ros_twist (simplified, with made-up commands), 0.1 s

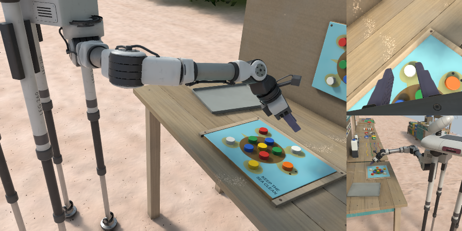R 955 49 117, 67 18 -72, 26 -96 0, 38. Base. Camera 866 -817 570, -30 82 -49, 93 35 3

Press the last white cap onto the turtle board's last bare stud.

twist: {linear: {x: -0.120, y: -0.008, z: 0.114}, angular: {x: -0.03, y: 0.02, z: -0.02}}
gripper: {position: 0.078}
cmd_vel: {linear: {x: 0.000, y: 0.000}, angular: {z: 0.00}}
